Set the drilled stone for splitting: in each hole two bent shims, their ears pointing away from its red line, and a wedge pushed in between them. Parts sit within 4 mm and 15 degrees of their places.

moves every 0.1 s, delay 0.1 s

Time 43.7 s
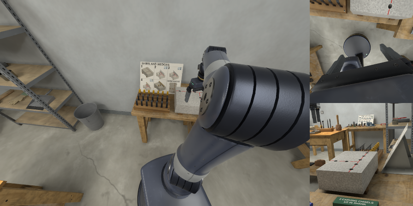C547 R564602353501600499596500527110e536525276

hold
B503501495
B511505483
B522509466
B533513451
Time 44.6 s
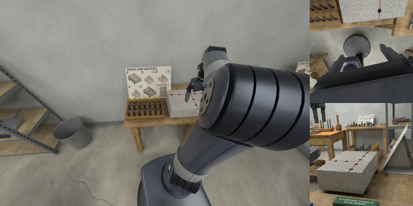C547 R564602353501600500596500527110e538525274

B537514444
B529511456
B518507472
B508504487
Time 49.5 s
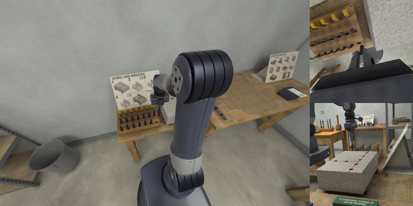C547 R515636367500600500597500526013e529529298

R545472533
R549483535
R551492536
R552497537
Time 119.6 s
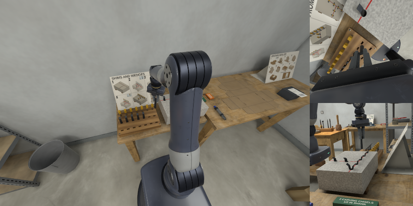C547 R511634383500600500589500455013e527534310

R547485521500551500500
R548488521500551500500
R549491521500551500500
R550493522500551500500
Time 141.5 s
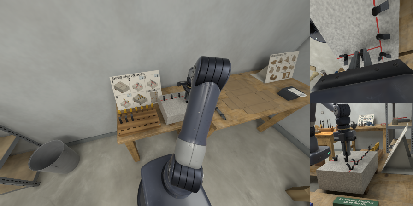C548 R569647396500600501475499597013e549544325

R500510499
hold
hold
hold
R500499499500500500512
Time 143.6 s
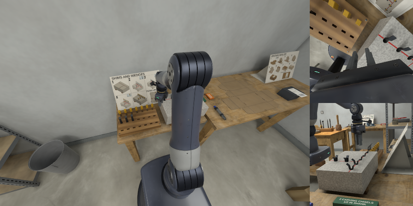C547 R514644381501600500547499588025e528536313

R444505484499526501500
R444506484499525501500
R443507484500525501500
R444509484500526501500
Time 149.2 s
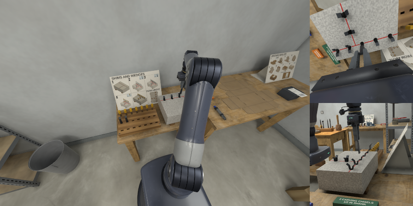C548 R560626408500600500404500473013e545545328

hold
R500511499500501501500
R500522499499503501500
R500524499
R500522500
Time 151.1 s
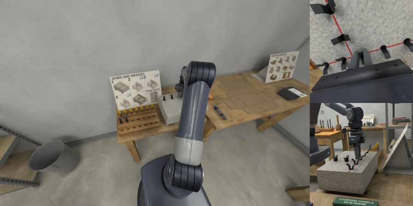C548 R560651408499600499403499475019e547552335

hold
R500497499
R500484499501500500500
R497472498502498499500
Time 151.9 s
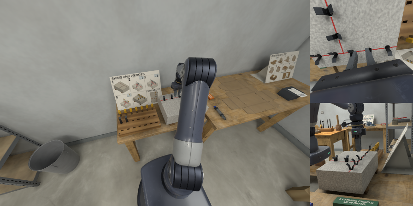C548 R548643403500600500412500452025e542546329

R448500477500455500500
R448501477500454500500
R448501478500455501500
R448501478500455501500
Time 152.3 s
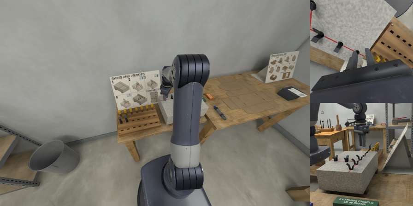C548 R525643394501600500461500408025e532541322

R448502478500454500500
R448503477500454500500
R449503478500455501500
R448503478500455501500
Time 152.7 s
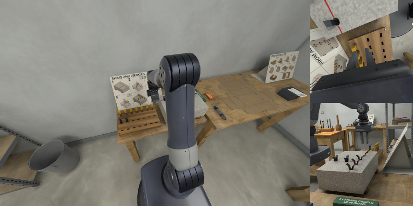C548 R502644384501600500529500404025e523538317

R448504478500455500500
R448505478500455500500
R449506479500455501500
R449507479500455501500
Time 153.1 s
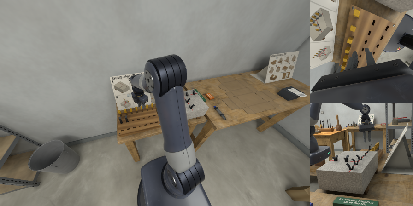C547 R479647375501600500583500445025e513539314

R450510478500455501500
R451512479500456500500
R463514484500463500500
R475515489499472501500
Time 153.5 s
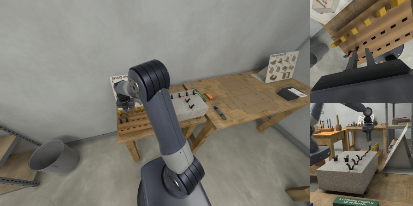C547 R458651366501600501600499508025e502542313

R488510494499485501500
hold
hold
hold
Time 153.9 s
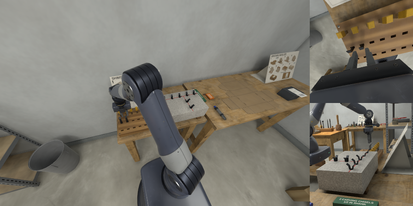C547 R453655364500600500596500527025e497545313

hold
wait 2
R502499500
R503499501
hold
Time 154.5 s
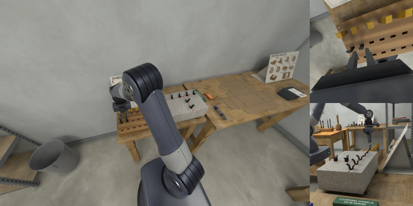C547 R453655364500600500596500526025e498545313

hold
hold
R500511499
R500521500
R501521500
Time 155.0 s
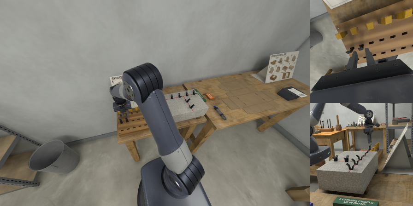C547 R453657364500600500596500526025e497545314

R502514499500501500474
R501507499
hold
hold
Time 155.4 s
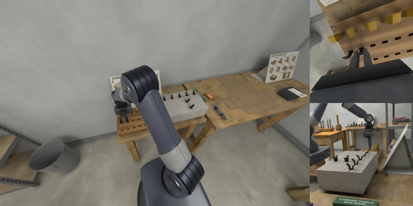C547 R453664364500600500597500526014e495548317

R501496499
R501479499
R503460500501502500500
R513452505500512500500
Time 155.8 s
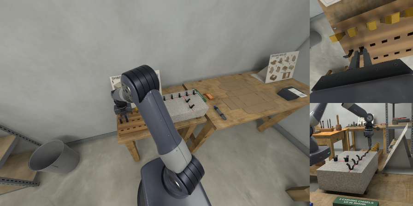C548 R453660364500600500597500526013e496547315

R525452510500525500500
R536460515500538500500
R544467518500547500500
R549474520499550500500
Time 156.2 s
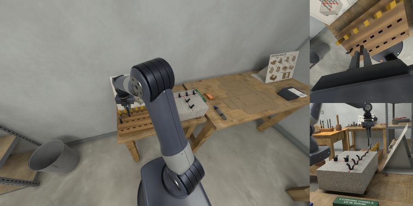C547 R462641368500600500600500491013e506539310

R551479521500551500500
R551483522500550500500
R552485522500550500500
R554487523500551499500
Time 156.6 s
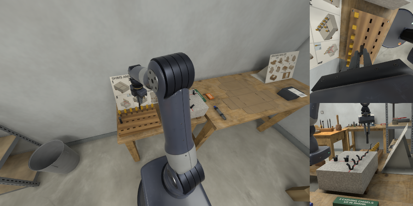C547 R484631378499600500566500425013e517535309

R553490522500550499500
R553492522500550500500
R553493522500550500500
R554495522500551500500
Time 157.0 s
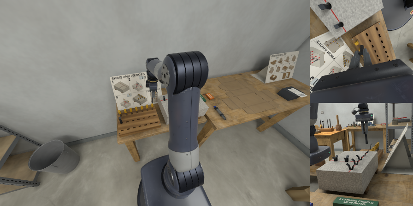C548 R507627388500600500495500400013e525535311

R554496523500551499500
R554497523500551499500
R552499522500549500500
R544500518500541500500
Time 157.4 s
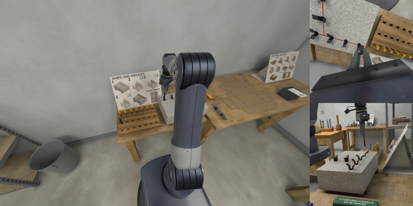C548 R530625398500600500427500432013e533538318

R532501513500531500500
R516501506500517499500
R506500502
hold
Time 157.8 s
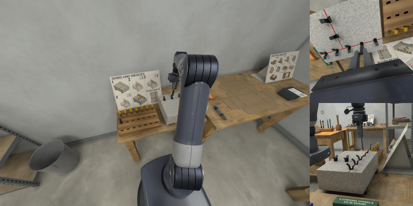C548 R544626403500600500404500473013e538541323

hold
hold
hold
R499500498
R498500498
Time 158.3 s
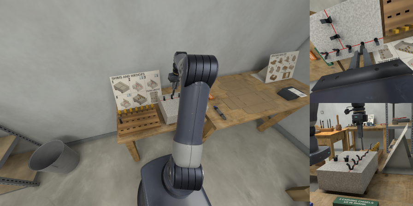C548 R544626404500600500404500473013e538541323

hold
R500499499
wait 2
R500510500500501501500
R500521500499503502500
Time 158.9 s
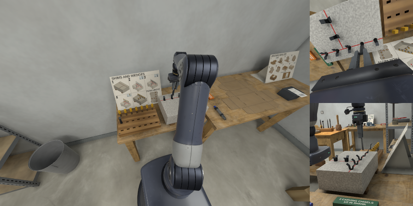C548 R544626403500600500404500473013e538541323

R500524499
R500522499
R500526499
R501531499
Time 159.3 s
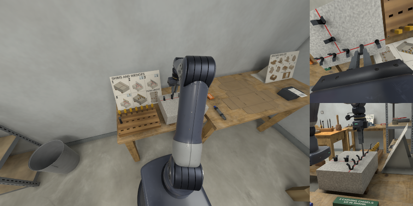C548 R544635404499600499403498475013e539544326

R501531499
R500526499
R500517498
R500509499
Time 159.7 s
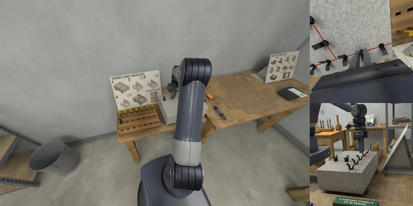C548 R544649403499600499403498475013e539547331

hold
hold
hold
R501499499500500500512
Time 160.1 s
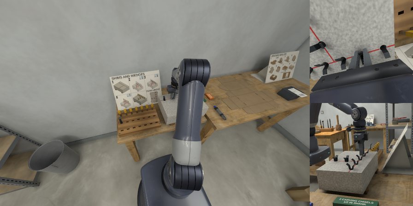C548 R544651403499600499403498475013e539548332

hold
R500499499
hold
R500497499
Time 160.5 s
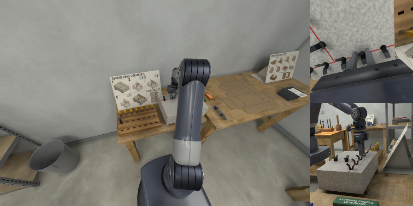C548 R544651403499600499403498475025e539548332

R501484499501500499500
R497472498501498499500
R479477490501489499500
R460491482500477499500
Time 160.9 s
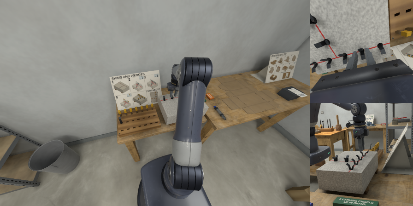C548 R542644403500600500404500472025e538546329

R451498479500466500500
R450499479500458500500
R451500478500455500500
R451501478500455501500
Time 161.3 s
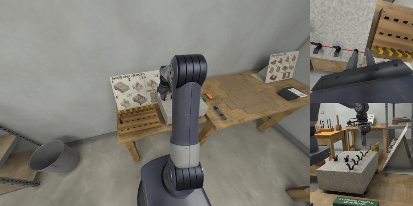C548 R521643394501600500432501426025e530541322

R451501478500454501500
R450501479500454501500
R451502479500455500500
R451503479500455500500
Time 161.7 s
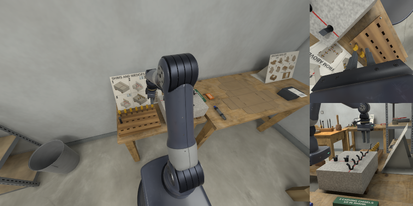C548 R499643385500600500495500400025e522539317

R452503479500455501500
R451504479500454501500
R452504479500455501500
R452505479500456500500
